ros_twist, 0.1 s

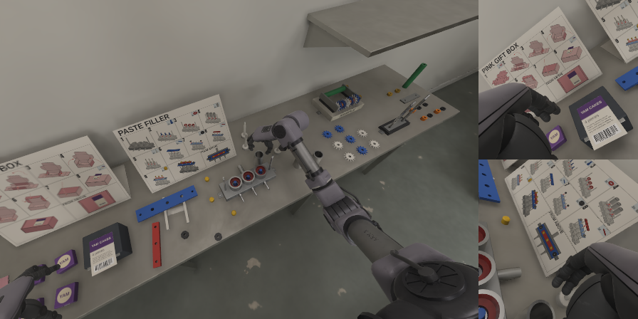R 556 -374 111, 0 0 -100, 84 55 0, 53, tips 15 13 124, 24 81 125, 5 81 125, -11 40 66, -27 38 60. L 443 359 216, 0 0 -100, -100 0 0, 96, tips 15 12 123, 26 -105 124, 5 -106 125, -16 -106 122, -40 -102 103. Base. Head -34 58. Camera 217 -39 776, 44 -30 -85, -56 -83 0

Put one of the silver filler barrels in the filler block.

right_twist: {linear: {x: 0.000, y: 0.000, z: -0.095}, angular: {x: 0.00, y: 0.00, z: 0.00}}
right_gripper: {position: 0.053}
right_thumb: {thumb_x: 0.000, thumb_y: 0.000, thumb_z: 0.000}
right_index: {index_x: 0.000, index_y: 0.000, index_z: 0.000}
right_middle: {middle_x: 0.000, middle_y: 0.000, middle_z: 0.000}
right_ring: {ring_x: 0.000, ring_y: 0.000, ring_z: 0.000}
right_little: {little_x: 0.000, little_y: 0.000, little_z: 0.000}
left_twist: {linear: {x: 0.000, y: 0.000, z: 0.000}, angular: {x: 0.00, y: 0.00, z: 0.00}}
left_gripper: {position: 0.096}
left_thumb: {thumb_x: 0.000, thumb_y: 0.000, thumb_z: 0.000}
left_index: {index_x: 0.000, index_y: 0.000, index_z: 0.000}
left_middle: {middle_x: 0.000, middle_y: 0.000, middle_z: 0.000}
left_ring: {ring_x: 0.000, ring_y: 0.000, ring_z: 0.000}
left_little: {little_x: 0.000, little_y: 0.000, little_z: 0.000}
cmd_vel: {linear: {x: 0.000, y: 0.000}, angular: {z: 0.00}}
head: {pan: 0.00, tilt: 0.00}
